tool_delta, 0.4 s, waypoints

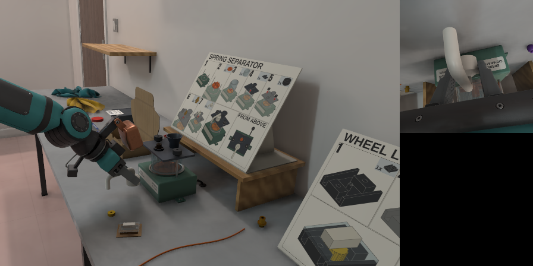R -165 405 792, 58 73 36, -53 0 85, 36. Camera 463, 2 32 95, 100 -5 0

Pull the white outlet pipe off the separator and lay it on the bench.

R528500525500500500465
